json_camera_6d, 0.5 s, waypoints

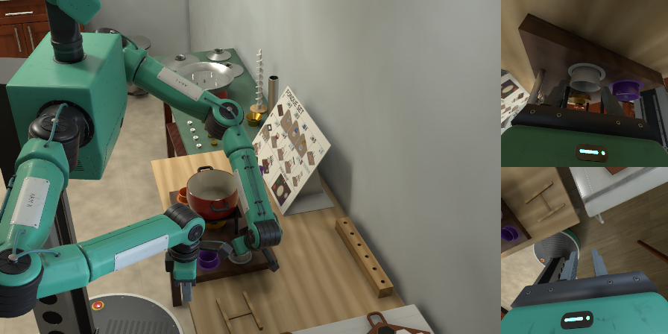R -147 289 1385, -2 81 59, 5 59 -80, 28. L -32 244 1797, -34 29 89, -86 29 -42, 70. Base. Camera 1309, 2 -81 -58
{"right": {"position": [-0.147, 0.289, 1.385], "rotation": [0.999, -0.012, 0.048, 0.046, 0.593, -0.804], "gripper": 0.028}, "left": {"position": [-0.032, 0.244, 1.797], "rotation": [0.382, 0.912, -0.150, -0.858, 0.290, -0.423], "gripper": 0.070}, "base": [0.000, 0.000, 0.000]}

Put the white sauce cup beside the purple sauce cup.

{"right": {"position": [-0.147, 0.289, 1.386], "rotation": [0.999, -0.012, 0.048, 0.046, 0.592, -0.805], "gripper": 0.028}, "left": {"position": [-0.024, 0.168, 1.732], "rotation": [0.390, 0.907, -0.159, -0.855, 0.293, -0.427], "gripper": 0.069}, "base": [-0.001, 0.000, 0.000]}
